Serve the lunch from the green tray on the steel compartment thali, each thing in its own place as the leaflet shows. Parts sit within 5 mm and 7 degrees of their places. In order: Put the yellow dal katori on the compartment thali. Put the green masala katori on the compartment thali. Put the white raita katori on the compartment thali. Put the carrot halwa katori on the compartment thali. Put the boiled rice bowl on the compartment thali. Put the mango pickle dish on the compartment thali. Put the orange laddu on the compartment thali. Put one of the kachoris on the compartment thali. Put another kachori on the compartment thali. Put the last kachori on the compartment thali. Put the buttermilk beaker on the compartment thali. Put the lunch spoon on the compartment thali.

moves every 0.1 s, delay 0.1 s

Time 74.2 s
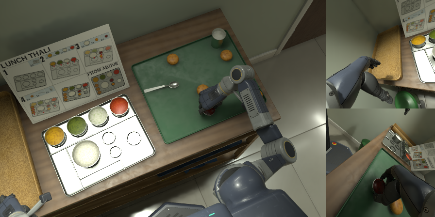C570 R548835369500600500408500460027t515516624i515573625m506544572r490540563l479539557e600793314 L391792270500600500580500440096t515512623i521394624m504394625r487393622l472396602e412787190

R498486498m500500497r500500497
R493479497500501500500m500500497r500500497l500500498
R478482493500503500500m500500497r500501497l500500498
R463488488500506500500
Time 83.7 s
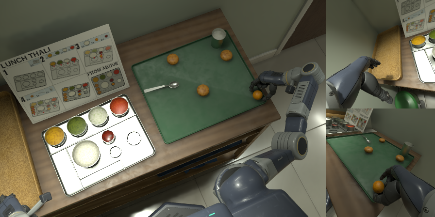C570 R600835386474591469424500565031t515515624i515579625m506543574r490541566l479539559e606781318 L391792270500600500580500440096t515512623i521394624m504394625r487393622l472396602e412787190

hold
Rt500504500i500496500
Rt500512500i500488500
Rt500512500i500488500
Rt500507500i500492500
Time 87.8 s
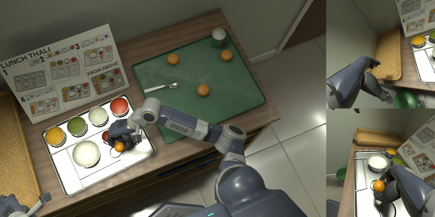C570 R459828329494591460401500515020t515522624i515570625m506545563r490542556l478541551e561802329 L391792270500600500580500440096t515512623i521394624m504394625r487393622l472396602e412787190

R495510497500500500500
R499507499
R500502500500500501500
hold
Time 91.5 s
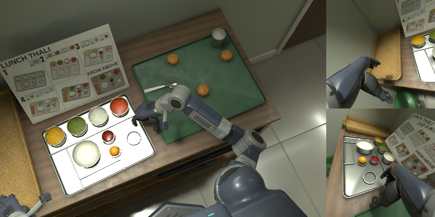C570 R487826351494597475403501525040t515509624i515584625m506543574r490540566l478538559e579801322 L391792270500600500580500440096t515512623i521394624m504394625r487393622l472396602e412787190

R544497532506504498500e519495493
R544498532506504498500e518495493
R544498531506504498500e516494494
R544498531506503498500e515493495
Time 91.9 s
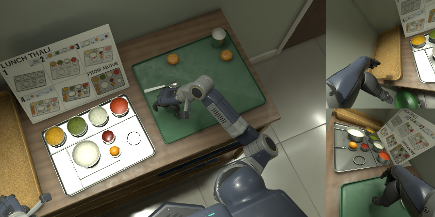C570 R507826365496598483405501531040t515509624i515584625m506543574r490540566l478538559e588800318 L391792270500600500580500440096t515512623i521394624m504394625r487393622l472396602e412787190

R544497531506503498500e514492497
R544497530506504498500e513492498
R543498530506504498500e511492498
R541498529506504498500e509492499
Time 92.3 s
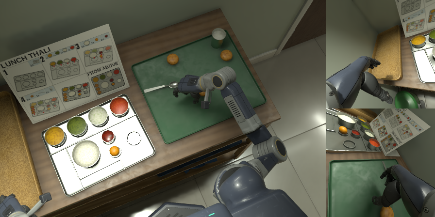C570 R527825379498600492407501536040t515509624i515584625m506543574r490540566l478538559e595797316 L391792270500600500580500440096t515512623i521394624m504394625r487393622l472396602e412787190

R537499526506504498500e507493500
R525506517
R512511508
R504508503
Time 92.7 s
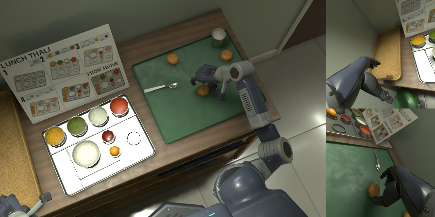C570 R543826391500600499409500541040t515509624i515584625m506543574r490540566l478538559e598794315 L391792270500600500580500440096t515512623i521394624m504394625r487393622l472396602e412787190

hold
hold
hold
hold
hold
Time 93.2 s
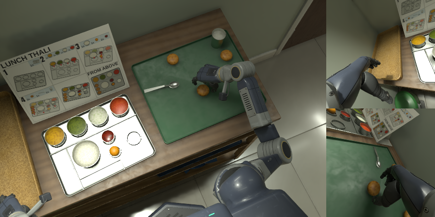C570 R544828392500600500409500541040t515509624i515584625m506543574r490540566l478538559e597795315 L391792270500600500580500440096t515512623i521394624m504394625r487393622l472396602e412787190

R499499498
hold
hold
hold
R501507500
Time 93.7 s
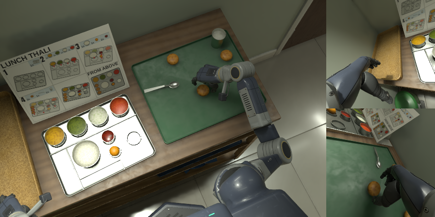C570 R543828391500600500409500541040t515509624i515584625m506543574r490540566l478538559e597795315 L391792270500600500580500440096t515512623i521394624m504394625r487393622l472396602e412787190

R501515500
R500518500
R500515500
R500509499
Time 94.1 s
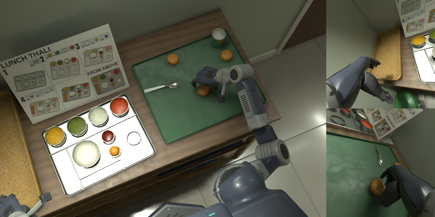C570 R543834392500600500409500541040t515509624i515584625m506543574r490540566l478538559e596797314 L391792270500600500580500440096t515512623i521394624m504394625r487393622l472396602e412787190

hold
hold
Rt500506500i500496500
Rt500514500i500488500
Ri500488500
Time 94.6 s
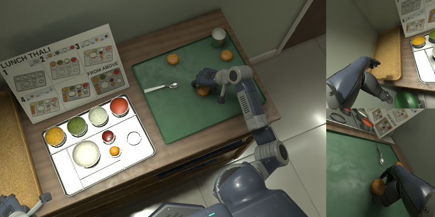C570 R543836392500600500409500541036t515511624i515582625m506543574r490540566l478538559e595798313 L391792270500600500580500440096t515512623i521394624m504394625r487393622l472396602e412787190

Rt500501500i500499500
Rt501503499i501496499m500500499r500500499l501501499
Rt501506499i501493499m500500497r500500497l501501497
hold
R501498499t500509499i501492499m500500497r500500497l501500497
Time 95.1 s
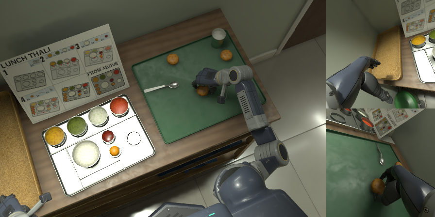C570 R543836392500600500409500541028t515517624i515577625m506543572r490540564l479539557e595798313 L391792270500600500580500440096t515512623i521394624m504394625r487393622l472396602e412787190

R500495498i501492499m500500497r500500497l501500498
R496489496t500509499m500500497l500500498
R489485493i500491499m500500497r500500497l500500498
R474487486m500500497l500500498e499501501
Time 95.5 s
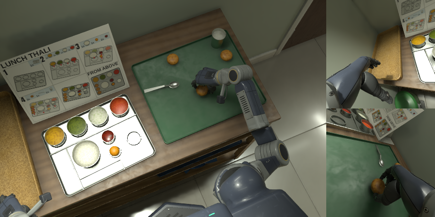C570 R542833391500600500409500541027t515518624i516576625m506544569r490540561l479539555e596797314 L391792270500600500580500440096t515512623i521394624m504394625r487393622l472396602e412787190

R461492478m500500497r500501497l500501498e495505500
R455495475e491507500
R454495475i501492499m500500497r500501498l500501498e489506503
R455494474e487506505
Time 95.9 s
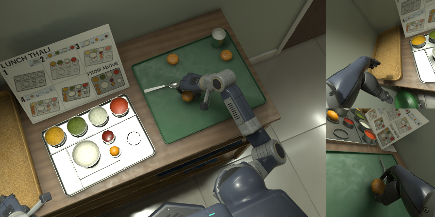C570 R525829382500600500409500541027t515517624i515576625m506544565r490541558l479540552e593799314 L391792270500600500580500440096t515512623i521394624m504394625r487393622l472396602e412787190

R455494474e485505507
R455495475m500501499r500501499l500501499e484503510
R455495475e482502513
R454494475e479501515
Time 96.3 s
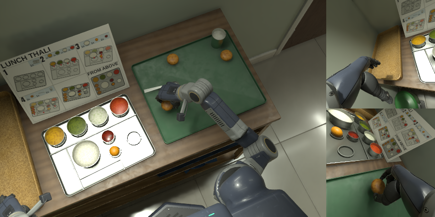C570 R504827371500600500409500541027t515518624i515576625m506544563r490541557l478541551e587801317 L391792270500600500580500440096t515512623i521394624m504394625r487393622l472396602e412787190

R454495474r499501499e477500515
R455495474e474499516
R455494475e472498517
R455494475e469496517
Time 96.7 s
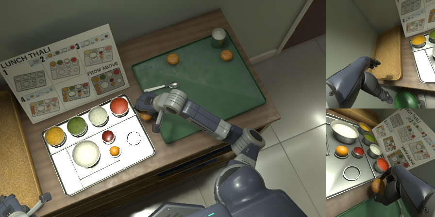C570 R486826362501600499409501541028t515518624i515576625m506545563r490542556l478542551e577801324 L391792270500600500580500440096t515512623i521394624m504394625r487393622l472396602e412787190

R455495475e466494516
R455495475e464493514
R456494475e461492513
R456494475e459491511
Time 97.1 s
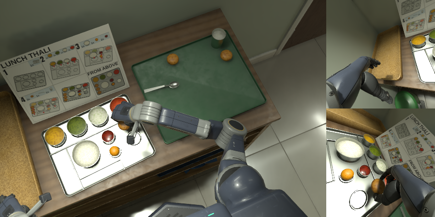C570 R462823350501600499409501541028t515518624i515576625m506545563r490542556l478542551e562798332 L391792270500600500580500440096t515512623i521394624m504394625r487393622l472396602e412787190

R455494475501500501500e458490508
R455494475e456488504
R456494475e456487501
R456495475e455486498
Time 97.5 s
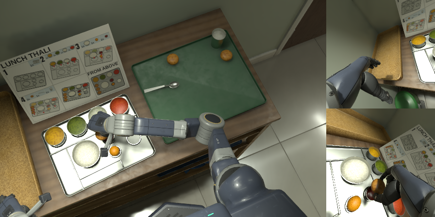C570 R442821339501600500409501541028t515518624i515576625m506545563r490542556l478542551e543793336 L391792270500600500580500440096t515512623i521394624m504394625r487393622l472396602e412787190

R455495475e455485494
R455494475e455484490
R456494476e457483487
R460496477e460484485
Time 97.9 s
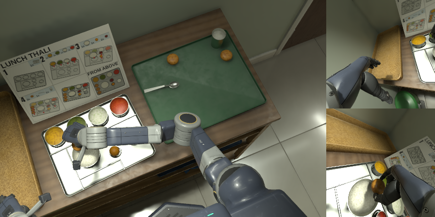C570 R423819330501600500409501541028t515518624i515576625m506545563r490542556l478542551e523786334 L391792270500600500580500440096t515512623i521394624m504394625r487393622l472396602e412787190

R464498479e465486483
R472505484
R480512489
R488519494
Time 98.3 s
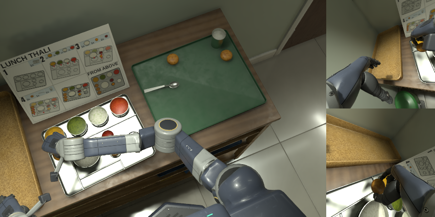C570 R405820320501600500409501541028t515518624i515576625m506545563r490542556l478542551e507780327 L391792269500600500580500441096t515512623i521394624m504394625r487393622l472396602e412787190

R494523496
R498523498
R500519500
R501510500
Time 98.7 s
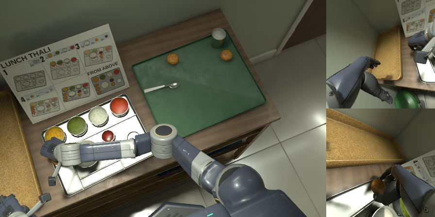C570 R402830319500600500409500541028t515518624i515576625m506545563r490542556l478542551e504783322 L391792270500600500580500440096t515512623i521394624m504394625r487393622l472396602e412787190

R502503500
hold
R502499500
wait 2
R502499500
R503499501
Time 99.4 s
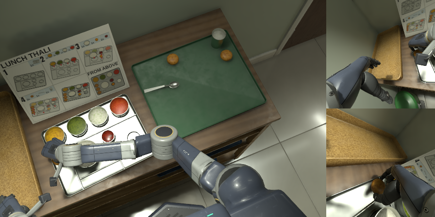C570 R402832319500600500409500541028t515518624i515576625m506545563r490542556l478542551e504784322 L391792269500600500580500440096t515512623i521394624m504394625r487393622l472396602e412787190

hold
hold
hold
R501503500
R501507500
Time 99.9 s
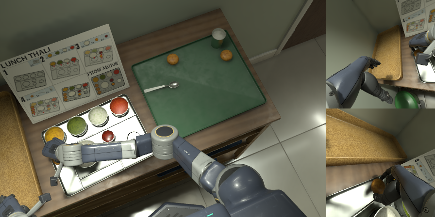C570 R403832319500600500409500541028t515518624i515576625m506545563r490542556l478542551e505784322 L391792269500600500580500440096t515512623i521394624m504394625r487393622l472396602e412787190

R502508500
R502506500t501506499i501494499r500501500
R501504500t500502500i500498500r500501500
Rt500499500i500501500r500499500
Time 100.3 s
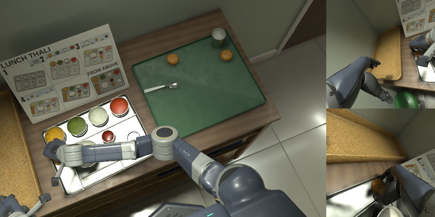C570 R403835320500600500409500541028t515517624i515576625m506545563r490542556l478542551e505785321 L391792269500600500580500440096t515512623i521394624m504394625r487393622l472396602e412787190

Rt500498500i500502500r500499500
Rt500497500i500503500
Rt500497500i500503500
hold
Rt500498500i500502500m500499505r500500503l500499503
R502497500m500499507r500499503
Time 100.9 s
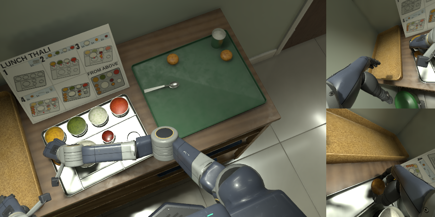C570 R402836320500600500409500541034t515513624i515580625m506545563r490542556l478542551e505785321 L391792269500600500580500440096t515512623i521394624m504394625r487393622l472396602e412787190

R502488500
R503477501t500496500i500504500m500500505r500500502l500500502e499490507
R509469505m500500504r500500502l501498503e504489513
R517467511500501500500r500499506l501498504
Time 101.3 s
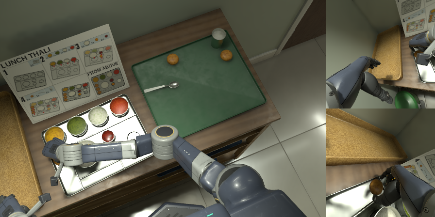C570 R403833319500600500409500541035t515512624i515581625m506543569r490541559l478541553e505783323 L391792269500600500580500440096t515512623i521394624m504394625r487393622l472396602e412787190

R525476516500505500500m500500502
R532486521500509500500r500500504l501499502
R538494526499510500500m500500501r500500502l501500502
R543497529499510499500e533510515
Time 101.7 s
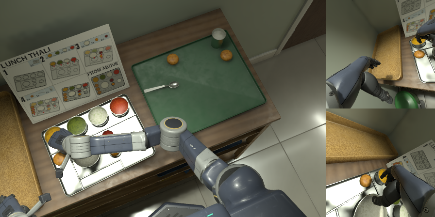C570 R413820326500600501412499548040t515509624i515585625m506543573r490540565l479538558e513784330 L391792270500600500580500440096t515512623i521394624m504394625r487393622l472396602e412787190

R545498530500510499500e535509514
R545498530500509500500l500501501e536511511
R545498530500509499500e536511508
R545498531500509499500e534510505
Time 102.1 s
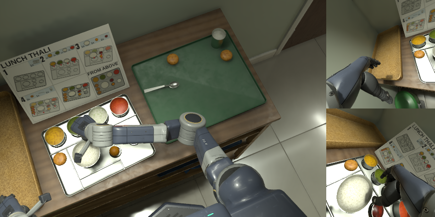C570 R429819338499600500419500559040t515509624i515585625m506543574r490540566l479539559e529789335 L391792270500600500580500440096t515512623i521394624m504394625r487393622l472396602e412787190

R544498530500509499500e534509503
R544498530500510500500e534508501
R545498530500510500500
R545498530500509499500
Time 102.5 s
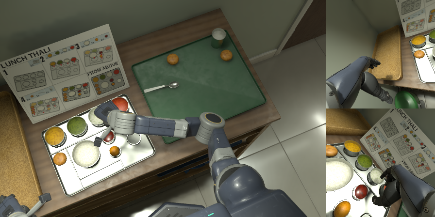C570 R451818353499600500430499571040t515509624i515585625m506543574r490540566l479539560e545793336 L391792270500600500580500440096t515512623i521394624m504394625r487393622l472396602e412787190

R544497530500509499500
R544498530500509499500e529503496
R544498529500510500500e529502495
R544497529500510500500e526503494
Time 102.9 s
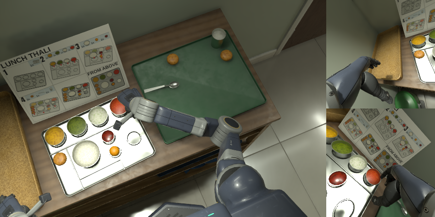C570 R471817366500600500441500581040t515509624i515585625m506543574r490540566l479539560e559797334 L391792270500600500580500440096t515512623i521394624m504394625r487393622l472396602e412787190

R544497530500509500500e524502493
R544497530500509500500e522501493
R544498530500510499500e520500493
R544498529500510499500e518499494
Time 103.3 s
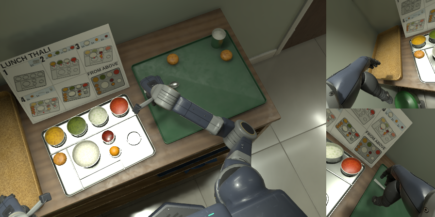C570 R491816379499600500453500589040t515509624i515585625m506543574r490540566l479539560e571798330 L391792270500600500580500440096t515512623i521394624m504394625r487393622l472396602e412787190

R544497529500509500500e518498495
R544497530500509500500e516497496
R544497530501510500500e514496497
R544497529501510500500e513495498
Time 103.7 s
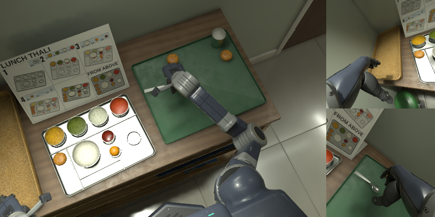C570 R511816392500600500467500594040t515509624i515585625m506543574r490540566l479539560e579797327 L391792270500600500580500440096t515512623i521394624m504394625r487393622l472396602e412787190

R544497529500509500500e512494500
R544497530500509499500e510492502
R543497530500510500500e509491502
R543497529501510500500e508490503
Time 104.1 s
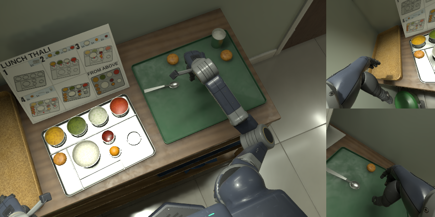C570 R531815405500600500481500598040t515509624i515585625m506543574r490540566l479539560e584795327 L391792270500600500580500440096t515512623i521394624m504394625r487393622l472396602e412787190

R544497529501509500500e507490505
R544497529500509500500e506488507
R543497529500510500500e504487508
R542498528501510499500e503486509
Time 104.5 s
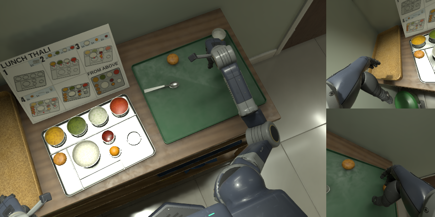C570 R550814419499600499496501600040t515509624i515585625m506543574r490540566l479539560e588790329 L391792270500600500580500440096t515512623i521394624m504394625r487393622l472396602e412787190

R537502524501509499500
R530507519501508500500
R521518514501505500500
R515527510
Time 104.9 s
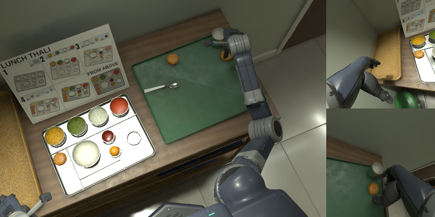C570 R567815430499600499509501600040t515509624i515585625m506543574r490540566l479539560e589785332 L391792270500600500580500440096t515512623i521394624m504394625r487393622l472396602e412787190

R508528504
R502523500
R500513499
hold
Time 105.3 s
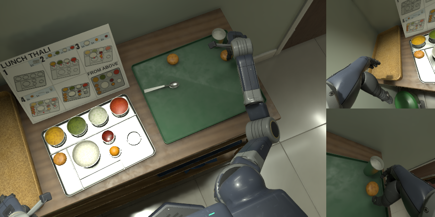C570 R571827433500600500511500599040t515509624i515585625m506543574r490540566l479539560e587788331 L391792270500600500580500440096t515512623i521394624m504394625r487393622l472396602e412787190

hold
hold
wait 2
R499499498
hold
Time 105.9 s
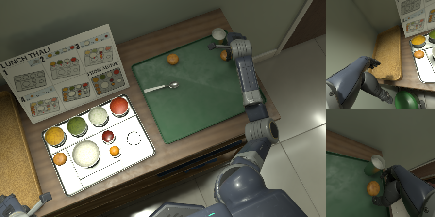C570 R571828433500600500511500599040t515509624i515585625m506543574r490540566l479539560e587788331 L391792270500600500580500440096t515512623i521394624m504394625r487393622l472396602e412787190

R499499498
hold
hold
R500506499
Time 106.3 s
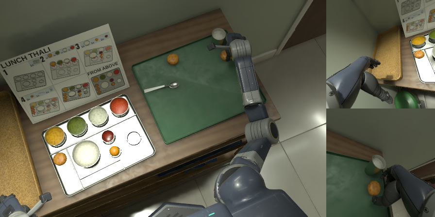C570 R571828432500600500511500599040t515509624i515585625m506543574r490540566l479539560e586789331 L391792270500600500580500440096t515512623i521394624m504394625r487393622l472396602e412787190

R500514499
R500517499
R500515499e499501499
R500509499
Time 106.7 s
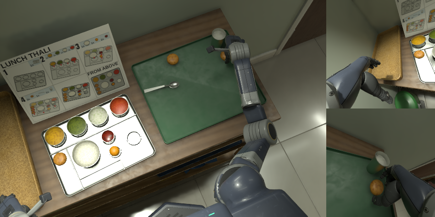C570 R570834432500600500511500599040t515509624i515585625m506543574r490540566l479539560e585790330 L391792270500600500580500440096t515512623i521394624m504394625r487393622l472396602e412787190

hold
hold
Rt500504500i500496500
Rt500512500i500488500
Rt500512500i500488500
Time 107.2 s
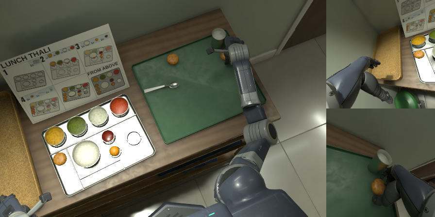C570 R570836432500600500511500599038t515510624i515583625m506543574r490540566l479539560e586790330 L391792270500600500580500440096t515512623i521394624m504394625r487393622l472396602e412787190

Rt500511500i500493500
Rt500499500i500498500
Rt501503499i501493499m500500499r500500498l500500498
Rt501506499i501490498m500500497r500500497
R501498499i501492499l501500497
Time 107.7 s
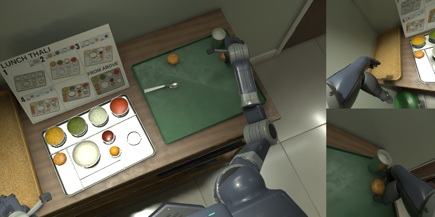C570 R570836432500600500511500599029t515516624i515575625m506543573r490540565l479539559e586790330 L391792270500600500580500440096t515512623i521394624m504394625r487393622l472396602e412787190

R501494499t501510499i501491499m500500497r500500497
R500485499m500500497r500500497l501501497
R499475498t500510499m500500497
R497465496m500500497r500500497l500500498
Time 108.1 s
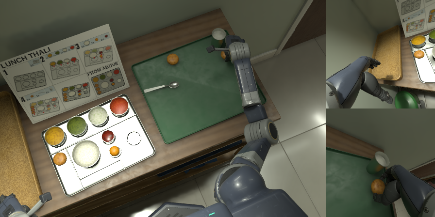C570 R570832432500600500511500599027t515516624i515574625m506543569r490540561l479540556e586789330 L391792270500600500580500440096t515512623i521394624m504394625r487393622l472396602e412787190

R494459493m500500497l500500498
R486462488m500500497r500501497l500500498
R479468482e504495502
R473478477499495500500m500501497r500501498l500501498
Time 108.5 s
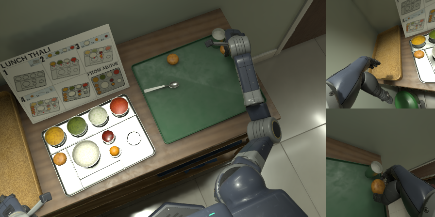C570 R566815429500600501511499599027t515517624i515575625m506543566r490540558l479540553e588786331 L391792270500600500580500440096t515512623i521394624m504394625r487393622l472396602e412787190

R469488474499489500500
R464497470500488500500
R460501467500489500500m500501499r499501499l500501499e497513491
R459502465499490500500e496511493
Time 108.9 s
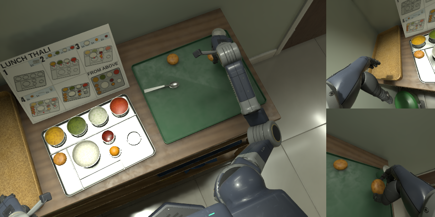C570 R551811417500600501497499600028t515517624i515574625m506545563r490541557l478541552e589789328 L391792270500600500580500440096t515512623i521394624m504394625r487393622l472396602e412787190

R459502465499490500500e494511494
R458503465499490500500r500502499e492511495
R458503465500490500500e491510497
R458502465500490501500e490508498
